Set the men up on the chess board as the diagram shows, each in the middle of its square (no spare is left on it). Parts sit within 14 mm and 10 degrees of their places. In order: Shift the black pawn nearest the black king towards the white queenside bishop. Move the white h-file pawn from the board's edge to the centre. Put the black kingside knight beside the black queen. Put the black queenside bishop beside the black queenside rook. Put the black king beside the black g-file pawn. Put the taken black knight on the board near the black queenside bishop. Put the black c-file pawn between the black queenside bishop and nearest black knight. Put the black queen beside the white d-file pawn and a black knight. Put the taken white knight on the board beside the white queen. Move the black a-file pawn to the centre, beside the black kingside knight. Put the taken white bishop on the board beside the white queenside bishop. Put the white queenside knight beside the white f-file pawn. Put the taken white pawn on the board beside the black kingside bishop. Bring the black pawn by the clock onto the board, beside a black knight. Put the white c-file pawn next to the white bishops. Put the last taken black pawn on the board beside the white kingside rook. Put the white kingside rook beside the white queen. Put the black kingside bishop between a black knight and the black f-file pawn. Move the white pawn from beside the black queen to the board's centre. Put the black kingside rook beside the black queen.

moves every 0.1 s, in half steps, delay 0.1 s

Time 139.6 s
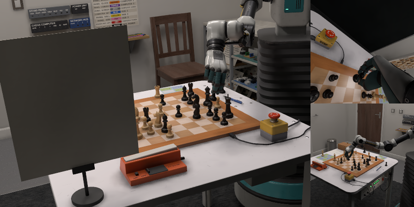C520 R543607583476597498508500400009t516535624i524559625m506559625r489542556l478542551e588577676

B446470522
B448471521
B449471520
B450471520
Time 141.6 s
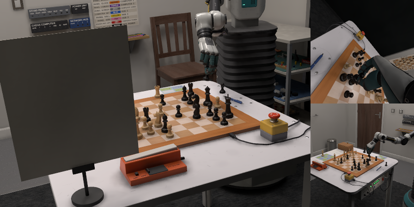C520 R545607644477597493529500404009t516535624i524559625m506559625r489542556l478542551e569577743

hold
B499497502
B498493505
B496488508
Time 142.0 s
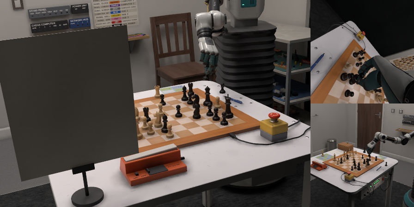C520 R546607644477597493530500405009t516535624i524559625m506559625r489542556l478542551e568577745

B495484510
B494479513
B493475516
B491471519
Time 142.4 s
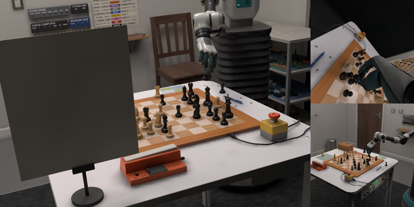C520 R544607644477597492533500406009t516535624i524559625m506559625r489542556l478542551e563577745

B490468521
B489464524
B488460526
B488459527
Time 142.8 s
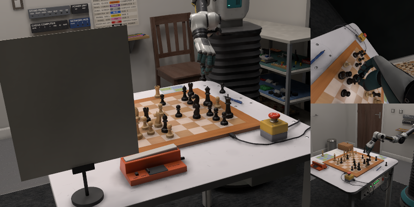C520 R541607643478597490540500409009t516535624i524559625m506559625r489542556l478542551e552577745

B487456529
B486453530
B486451532
B486450533
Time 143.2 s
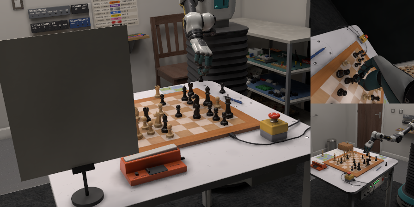C520 R538607641479597488547500412009t516535624i524559625m506559625r489542556l478542551e543577744

B485451532
B485450533
B485450533
Rt500510497i499494498m499495498r500501500 B486450532
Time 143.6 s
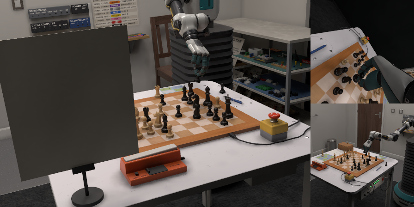C520 R535607639480597486556500417009t516535624i524559625m506559625r489542556l478542551e529577742

B486451531
B486452531
B487455530
B487457528
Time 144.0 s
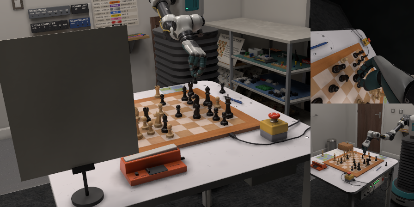C520 R531607636482597484565500424008t515536624i524558625m505559625r490543556l478542551e513577737

B488459526
B489463524
B490466523
B491470520
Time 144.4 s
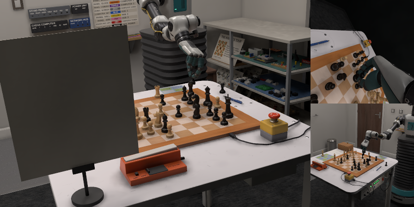C520 R529607634483597483570500428008t515536624i524558625m505559625r490543556l478542551e505577734

B492473517
B492477515
B494481513
B496486509
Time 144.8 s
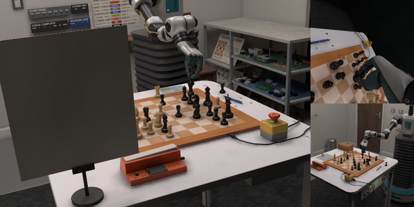C520 R527607633484597482573500432008t515536624i524558625m505559625r490543556l478542551e497577731

B497491506
B498495503
hold
hold
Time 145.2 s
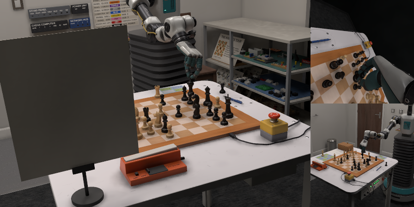C520 R527607632484597482574500433008t515536624i524558625m505559625r490543556l478542551e496577730

R499500503
R489500500503504497500
R479502497507508492500
R469514494509512487500
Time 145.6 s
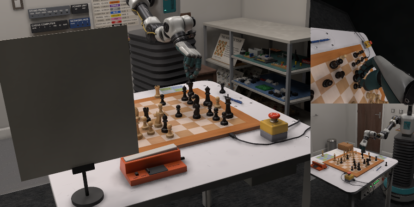C520 R525607632485598484573500431008t515536624i524558625m505559625r490543556l478542551e495577730

R464534494510514484500
R471566498510510489500
R482584499506506493500
R492586501
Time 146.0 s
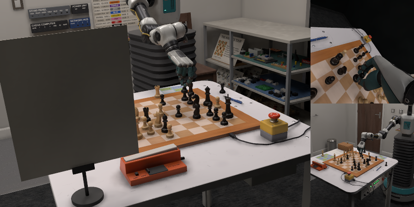C520 R519617631493599492567499426008t515536624i524558625m505559625r490543556l478542551e489578728

R496576502499502498500
R501552502
R501536502
R501520502
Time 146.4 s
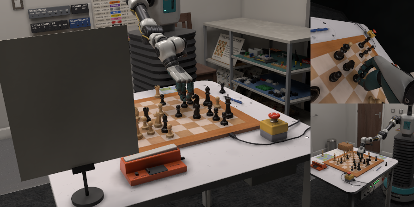C520 R519632631494600492566498425008t515536624i524558625m505559625r490543556l478542551e489579729

R501512502500500500500
R501506502
hold
hold
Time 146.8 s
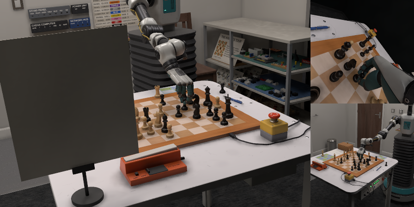C520 R519634631495600492566498425008t515536624i524558625m505559625r490543556l478542551e489579729

R500504504t501505499i499497499m500498499
Rt501500500i500500501m500499500
R501506502t500498500i500502500m500502500
Rt500496500i500504500m500505500
Rt500491500i500511499m500510500r500499502l500499501
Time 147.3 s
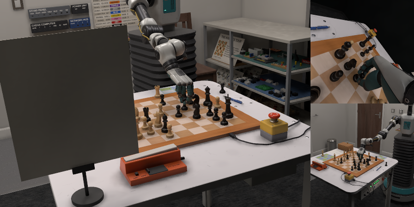C520 R518634631494600492566498425011t515534624i524559626m505560625r490543556l478542551e489579729

Rt500489500m501511500r500500504l501497503
Rt500493500i500507500m501506500r500499505l500499504
R499496503t500495500i500505500m501504500r501497505l501499503
R499482503t500494500i500507500m500506500r500497504l500501504
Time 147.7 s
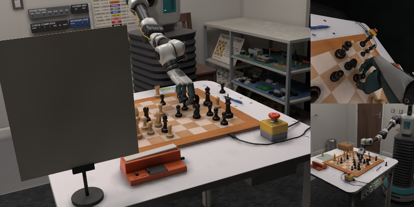C520 R519634631494600493566498425032t515524624i524569625m506571625r490542560l478540554e489579729

R496464502r500498503l501499504
R484450503r500500502l500499504
R462446504498502501500t500498500r500500502
R433460506499504503500
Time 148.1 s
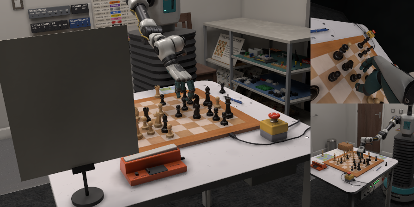C520 R516626631494600492566498425043t515518624i524576625m506576625r490540564l478539559e485582730

R407474507498506505500r500500502
R397490510498506505500
R393496511497506503500l501500500
R392498509497506503500
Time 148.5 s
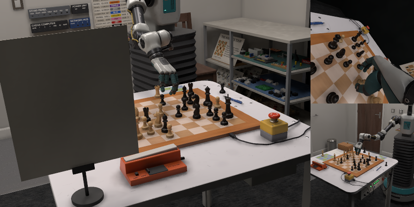C520 R499621632491599491563499422044t515518624i524576625m506577625r490540566l478539559e474587731

R394498509498506505500
R392500509498506505500
R392502509497506503500
R392500509497506503500
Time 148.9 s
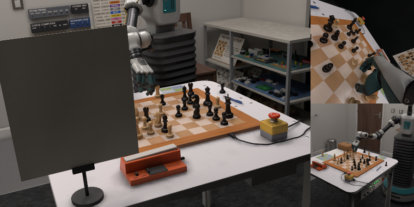C520 R472621634487599489559499419044t515518624i524576625m506577625r490540566l479539559e450589736

R394500509498506505500
R395502510498506505500
R394504509498506505500
R394506509498506505500
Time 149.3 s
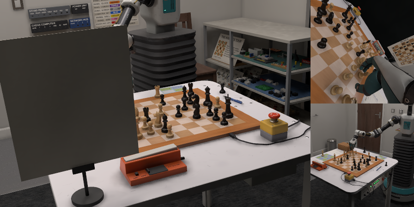C520 R449621636483598488556500417044t515518624i524576625m506577625r490540566l479539559e433585740

R399512509498506505500
R423514509497504503500
R452516506
R475516503499502503500
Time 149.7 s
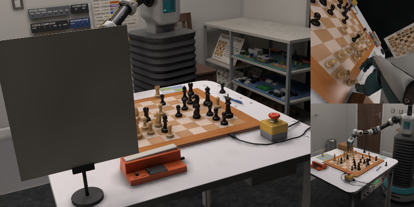C520 R431623637480597487553500415044t515518624i524576625m506577625r490540566l479539559e425581743

R490514502
R498508501
hold
R501500502
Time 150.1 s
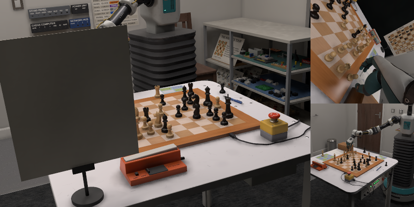C520 R427626637479597487552500415044t515518624i524576625m506577625r490540566l479539559e424580743

hold
R501502502t500505500i500496500m500496500
R501514502
R501526502m500496500
R503530501t500504500i500497500m500496500
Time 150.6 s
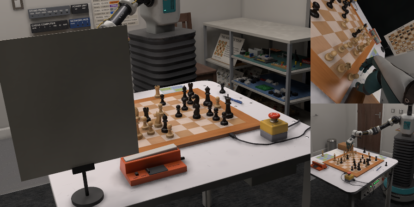C520 R427628638479597487552500415037t515521624i524573625m506573625r490540566l479539559e424581743

R501526502i500497500m500496500
R501518502t500503500m500496500
R501512502500500500500t500503500i500497500m500496500
R501506502t500504500i500497500m500496500
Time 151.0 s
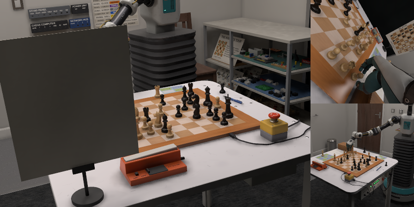C520 R427633637479597487552500415029t515525624i524569625m506568625r490540566l479539559e427583743

R501504502m500496500
Rt500504500i500497500m500496500
R501502502t500504500i500497500m500496500
Rt500504500m500496500
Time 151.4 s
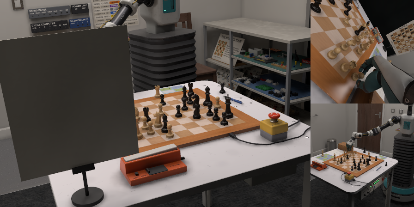C520 R427634637479597487552500415021t515529624i524566625m506564625r490540566l479539559e427583743

Rt500504500i500497500m500496500
Rt500504500i500497500m500496500
Rt500504500m500496500
R501496502t500504500i500497500m500496500
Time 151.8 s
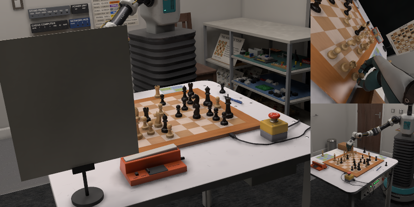C520 R427634637479597487552500415013t515533624i524563625m506559625r490540566l479539559e427583743

R501494502t500499500i500497500m501500500
R501486502t500503499i500499500m500499499r500501499
R501478502t501508497i499498499m500497498r500501498l500501498
R501476502t501514496i499497499m499495498r500500497l500500497
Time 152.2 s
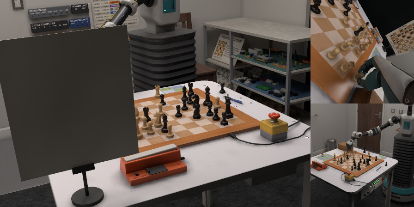C520 R427631637479597487552500415011t515534624i524561625m506558625r490540566l479539559e426583743

R503482501t501512496i499496498m500495498r500500497l501500497
R503488501i499494498r500500497l501500498
Ri499493498m500495498r500500497l501501498
Rt500509497r500500497l500500498
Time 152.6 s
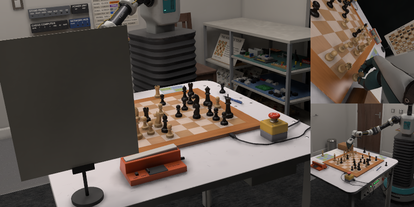C520 R427628637479597487552500415008t516537623i524562625m506557624r490540562l479540556e425581743

Rr500500497l500500498
R501498502
R504482500r500501497l500501498
R511462500500498500500
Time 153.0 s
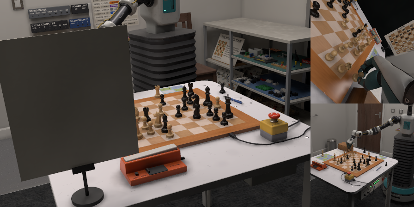C520 R427628637479597487552500415007t516537624i524562625m506556624r491540559l479540554e425581743

R530446498501494497500
R552442494503490497500m500496499r499501499l500501499
R576452488503484497500
R590468485502480495500
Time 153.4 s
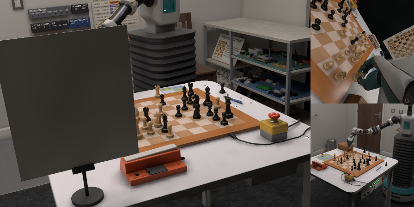C520 R437615635482598487558500419007t515537624i524562625m506556625r490541557l478541552e428579739

R598484484502480495500m500496498r500501499l500501499
R600494483503478497500
R601506485503478497500
R601514485504480494500
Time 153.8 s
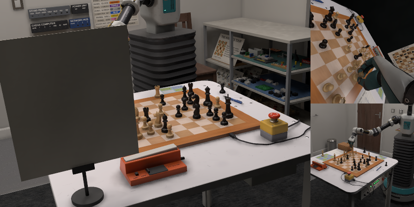C520 R459614631488598487571499429007t516537624i524562625m506556625r490542556l478542551e445581731

R590532485503482497500
R577550487503484497500
R544564495501490497500
R515568500
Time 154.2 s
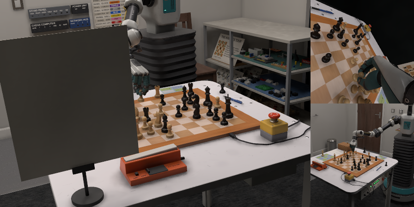C520 R475624628492599488578499438007t516537624i524562625m506556625r490542556l478542551e459579727

R501558502
R499538503
R501522502
R501514502
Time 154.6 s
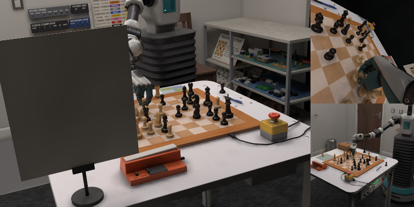C520 R475633628492599488578499438007t516537624i524562625m506556625r490542556l478542551e462579726

hold
hold
R502504504t500507498i499495499m500497499r500501500
R502506504t500502500i500498500m500499500
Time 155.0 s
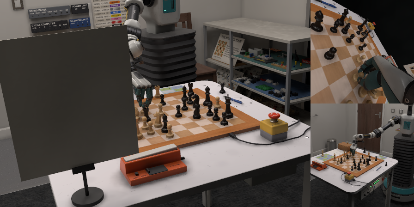C520 R475633628492599487578498438007t515537624i524562625m506556625r490542556l478542551e462579726

Rt500499500i500501500m500501500r500499500
Rt500497500i500504500m500503500r500499500
Rt500496500i500506500m500506500
Rt500489500i500511500m500514500r500499504l501498502
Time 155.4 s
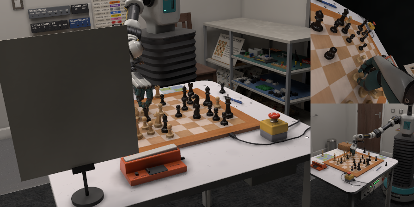C520 R475634628492599487578498438012t515534624i524564625m506558625r490542556l478542551e462579726

Ri500506500m500513500l500499503
R501496502t500494500i500501500m500507500r500499508l501498506
R502482504t500491500i500505500m500508500l500499503
R505466506501498502500
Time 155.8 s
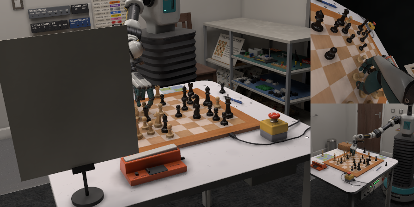C520 R475634628492599488578498438031t515524624i524570625m506570625r490540562l479540555e462579726

R520452515501492502500r500500502l500500502
R538446527502488499500
R561450543503482497500r500500501
R577462553504476498500l500500502
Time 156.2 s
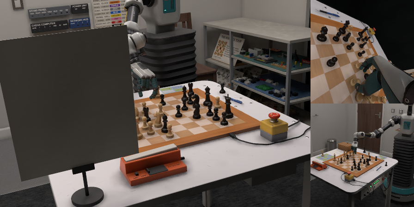C520 R481623632493599488582499443044t515518624i524576625m506576625r490540565l478540558e460582728

R586478558504472498500
R589488561505470498500
R589498561505470498500l501499501
R589498561505470498500
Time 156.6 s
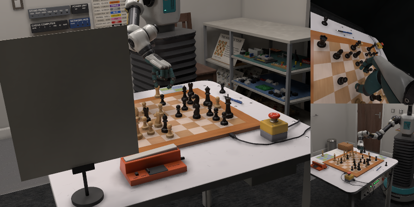C520 R502619646497599489593499464044t515517624i524576625m506576625r490540566l478539559e465589733

R589500561505470498500
R588500559504472500500
R589500561504472500500
R589500561504470500500
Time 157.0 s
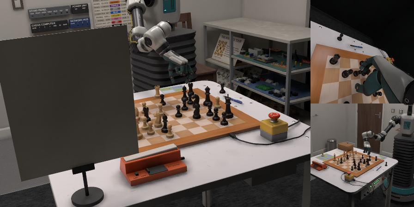C520 R521619659499600492599500485044t515517624i524576625m506576625r490540566l479539560e476592736

R588500559504470500500
R591500560504472500500
R589502561504472500500
R588502559504472500500
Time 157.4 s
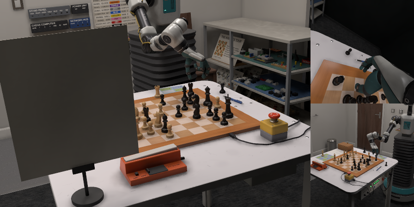C520 R538619670500600495600500504044t515517624i524576625m506576625r490540566l479539560e487593739

R591504560504472500500
R588512559504472500500
R586524560504472500500
R577534553503474501500
